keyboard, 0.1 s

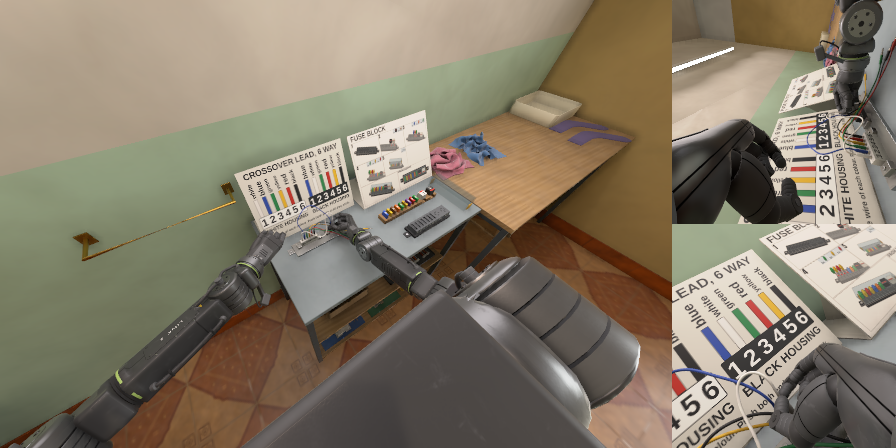R -17 640 551, -91 27 32, 33 0 94, 0, tips 15 33 90, 16 43 91, 6 37 53, -9 36 47, -18 35 43. L -177 527 373, -16 63 76, -66 50 -56, 6, tips 15 -26 90, 15 -53 92, 5 -37 62, -8 -34 56, -18 -33 49. Base. Head -34 50. Camera 699, 0 77 64, 100 0 0

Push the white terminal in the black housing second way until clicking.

R> r1 thumb 0 -3 3 index -1 4 3
